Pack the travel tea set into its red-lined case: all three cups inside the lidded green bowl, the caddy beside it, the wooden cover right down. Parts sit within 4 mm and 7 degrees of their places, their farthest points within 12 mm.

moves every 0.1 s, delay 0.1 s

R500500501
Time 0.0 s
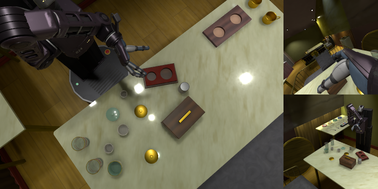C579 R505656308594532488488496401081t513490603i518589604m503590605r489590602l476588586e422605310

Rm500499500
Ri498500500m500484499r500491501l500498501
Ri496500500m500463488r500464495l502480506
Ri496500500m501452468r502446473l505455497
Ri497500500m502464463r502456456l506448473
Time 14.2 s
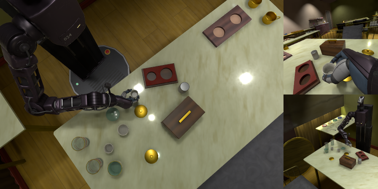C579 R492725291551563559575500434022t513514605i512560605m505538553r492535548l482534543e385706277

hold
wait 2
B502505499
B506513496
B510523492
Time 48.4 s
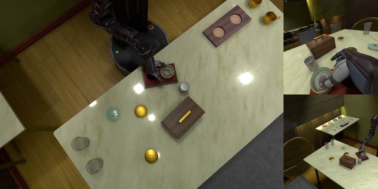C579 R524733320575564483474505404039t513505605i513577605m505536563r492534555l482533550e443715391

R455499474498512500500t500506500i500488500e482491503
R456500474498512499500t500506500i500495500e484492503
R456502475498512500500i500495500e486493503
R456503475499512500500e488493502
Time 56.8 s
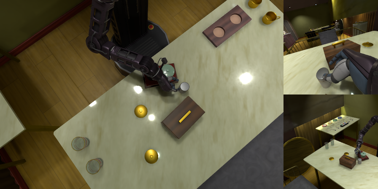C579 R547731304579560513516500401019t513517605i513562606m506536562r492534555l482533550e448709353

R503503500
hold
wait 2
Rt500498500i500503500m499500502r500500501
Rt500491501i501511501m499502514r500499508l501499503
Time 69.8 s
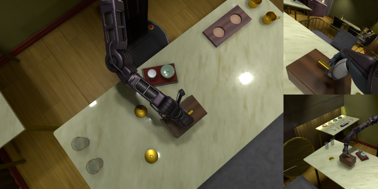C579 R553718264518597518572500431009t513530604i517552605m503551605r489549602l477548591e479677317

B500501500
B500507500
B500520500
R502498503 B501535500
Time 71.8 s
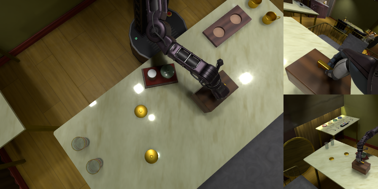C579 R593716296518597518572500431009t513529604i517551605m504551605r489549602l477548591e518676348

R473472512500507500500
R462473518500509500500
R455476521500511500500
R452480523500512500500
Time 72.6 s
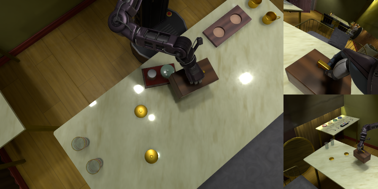C579 R558700311523597512548499412009t512529604i517551605m504551605r489549602l477548591e476667356

R448490524500513500500
R449492524500513500500
R452495523501512501500i501491497m500496498r500499500
R456500521501511501500e478433526
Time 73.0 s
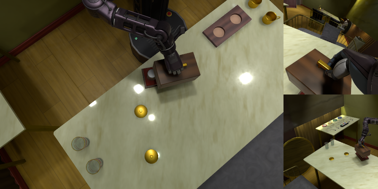C579 R539698319524597507533499406009t512529604i517551605m504551605r489549602l477548591e461651363

R466506516501508500500
R478510511500506500500
R489510506r501497499
R496506502
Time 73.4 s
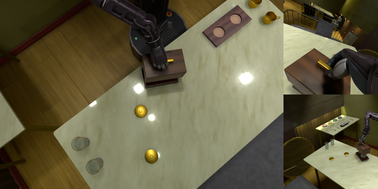C579 R527701325525597505523499403009t512529604i519551605m504551605r489550603l477549592e455631372

R500503500
R501500500
hold
hold
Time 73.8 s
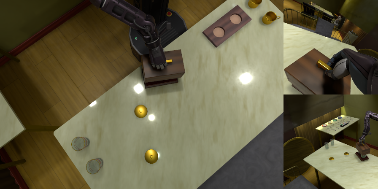C579 R526702325525597505523499403009t513529604i519551605m504551605r490549603l477549592e455631372

hold
hold
hold
hold
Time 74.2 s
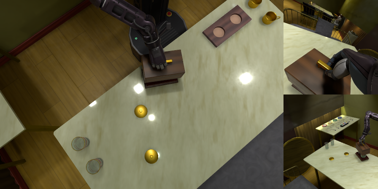C579 R526702324525597505523499403009t513529604i519551605m504551605r490549603l477549592e455631372

R501507499500498499500
R501516498499497499500
R501525499499497499500i499491497r500498499l501499500
R501530500
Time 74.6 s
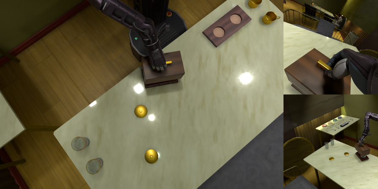C579 R526708324526597505526498403009t512529604i519551605m504551605r490549603l477549592e455635370

R501528501
R501521501
R501512501
R500505501
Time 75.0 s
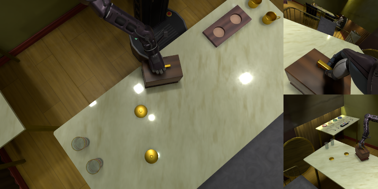C579 R526718324526596505526498403009t512529604i518551605m504550605r490549602l477548592e456641368

R500502501
hold
hold
hold
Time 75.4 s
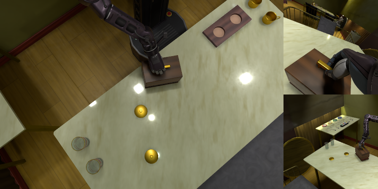C579 R526719324526596505526498403009t512529604i518551605m504550605r490549602l477548592e456642368

R501500501
R500501501
R500504501499500500500
R500506501t500515495
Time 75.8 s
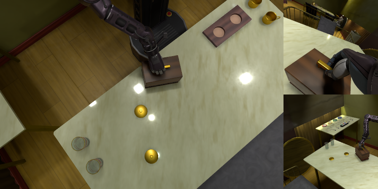C579 R526719324526596505526498403009t512529604i518551605m504550605r490549602l477548592e456642368

R501506501
R501505501
hold
hold
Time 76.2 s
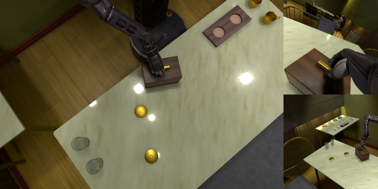C579 R526722324526597504526497403009t512529604i518551605m504550604r490549602l477548592e456644368

hold
R501504501t501518493i499489496m500495498
R501509500t502525489i499486494m500493497l500499499
R501510500t502525488r500497499
R501508500t502527488i499484493m500492496
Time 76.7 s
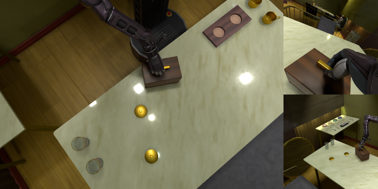C579 R526724324526596505526498403009t513529604i519551605m503550604r490549602l477548591e457646367

R501505501t502526488
Rt501520492i498488496m501494498r500498500
R501502500t500507498i498496499m500498500r500499500
R501500500t500499500i499501500m500501500r500501500l500501500
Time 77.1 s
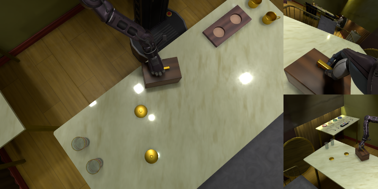C579 R526725324526596504526497403008t513529604i520550605m503550604r489549602l477548591e457646367

Rt500497500i500503500m500503500r500504500l499503500
R501500501t500496500i501505500m500505500r500505500
Rt499493500i500507500m500507501r500509500l499509501
Ri499505500l499509501
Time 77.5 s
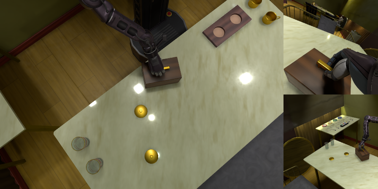C579 R526725324526596505526498403015t513526604i519553605m503553604r489552603l477550591e457646367

Rt500497500i499502500r500504500l500508500
R500498500t500495500i499504500m500505500r500505500l501508500
R500489500t500484500i500516500m500516500r501513500l500516500
R500478501t500473500i500527500m500527500r501523500l498523497
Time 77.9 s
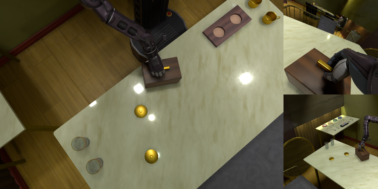C579 R526725324526597504526498403026t513520604i518559605m503559605r489559603l477560592e457646367

R498466505t500473499i500526499m500527500r500522500l499521495
R494461509r500517499l501513495
R488464516r500510499l501507496
R485473521r500506499
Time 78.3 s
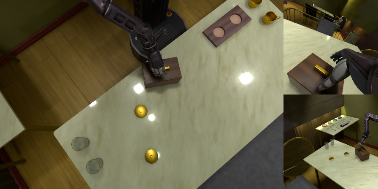C579 R524711326526597504526497403081t512491604i518588604m503589606r490585603l476585587e454631372

R486482520
R489489516
R494495508
hold
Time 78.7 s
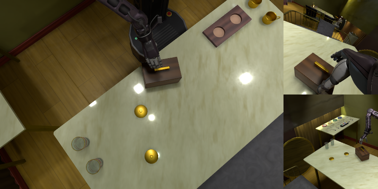C579 R518704333526597504526497403081t512490603i518589604m503590605r490590602l476588585e452622379

hold
hold
hold
R501500501
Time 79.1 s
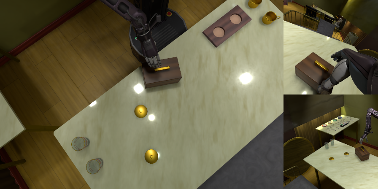C579 R518704333526596504526497403081t512489603i518589604m503590605r490590602l476588585e452622379

hold
hold
hold
hold
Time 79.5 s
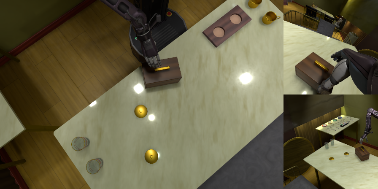C579 R518704334526597504526497403081t512489603i518589604m503590605r490590602l476588585e452622379

hold
hold
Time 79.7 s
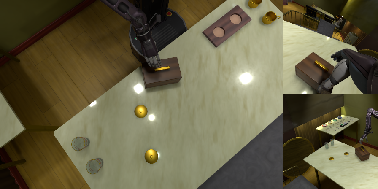C579 R518704334526597504526497403081t512489603i518589604m503590605r490590602l476588585e452622379

hold
hold
hold
hold
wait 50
done
